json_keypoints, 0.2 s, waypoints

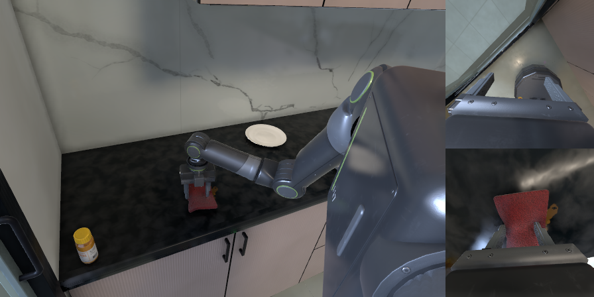R 495 -331 836, 0 -2 -100, -84 -54 1, 61. L 424 234 754, 0 0 -100, 0 -100 0, 110. Camera 227 294 1512, 24 -78 -57, -94 -34 8
{"right": {"points": [495.0, -328.3, 955.9, 528.9, -309.3, 835.4, 460.6, -352.6, 836.5]}, "left": {"points": [424.5, 234.3, 873.8, 424.3, 169.5, 753.7, 424.3, 299.5, 753.9]}}

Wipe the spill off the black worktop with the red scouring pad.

{"right": {"points": [499.1, -326.1, 953.0, 534.2, -306.6, 832.9, 465.4, -348.9, 833.1]}, "left": {"points": [424.8, 234.4, 873.6, 424.7, 169.5, 753.5, 424.7, 299.5, 753.6]}}
